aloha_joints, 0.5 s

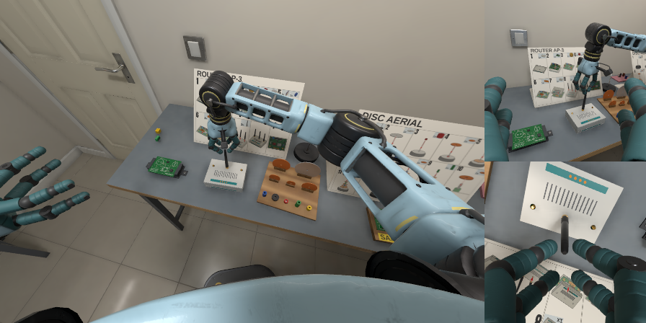R joints 74 11 -75 77 -112 95 151, 521 -5 999, 9 0 -100, -2 100 0, 14, tips 18 -15 131, 19 15 131, -19 14 131, -19 -14 131. L joints -27 16 59 140 -64 77 -134, 339 303 1181, 71 -70 -7, -70 -71 7, 112, tips 19 66 131, 19 -66 131, -19 -66 131, -19 66 131. Torso joints 767. Base. Camera 125 -9 1457, 57 -8 -81, -14 -99 0
[-0.479, 0.275, 1.036, 2.439, -1.116, 1.349, -2.344, 1.00, 0.019, 0.066, 0.131, 0.019, -0.066, 0.131, -0.019, -0.066, 0.131, -0.019, 0.066, 0.131, 1.294, 0.193, -1.307, 1.339, -1.962, 1.661, 2.631, 0.12, 0.018, -0.015, 0.131, 0.019, 0.015, 0.131, -0.019, 0.014, 0.131, -0.019, -0.014, 0.131, 0.767, 0.000, 0.000, 0.000]

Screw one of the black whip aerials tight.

[-0.480, 0.275, 1.036, 2.439, -1.116, 1.350, -2.344, 1.00, 0.019, 0.066, 0.131, 0.019, -0.066, 0.131, -0.019, -0.066, 0.131, -0.019, 0.066, 0.131, 1.342, 0.191, -1.364, 1.310, -1.817, 1.591, 1.407, 0.13, 0.018, -0.015, 0.131, 0.019, 0.016, 0.131, -0.019, 0.014, 0.131, -0.019, -0.014, 0.131, 0.767, 0.000, 0.000, 0.000]
